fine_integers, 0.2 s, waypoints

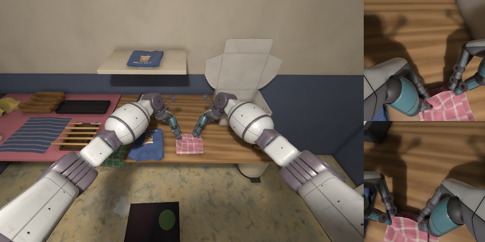R 793 -80 817, -54 52 -66, 78 3 -62, 0, tips 21 49 154, 30 62 155, 5 61 154. L 783 15 816, -55 -48 -68, -79 2 62, 0, tips 18 -50 153, 30 -61 154, 6 -61 153. Base. Head 0 43. Camera 166 0 1503, 73 0 -68, 0 -100 0
79318,-7961,81724,-17522,-14786,1129,0,2090,4910,15395,3034,6169,15464,507,6104,15445,78292,1514,81595,17725,-15120,-1485,0,1834,-5034,15315,3027,-6062,15424,573,-6088,15320,0,0,0,-8,7521

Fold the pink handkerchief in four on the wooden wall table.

79394,-8264,81735,-17528,-14786,1139,0,2270,6621,14837,2917,5056,15054,577,5707,15267,78429,1379,81606,17730,-15119,-1475,0,2295,-6610,14778,2903,-5098,15088,605,-5852,15223,-1,10,-2,-31,7521
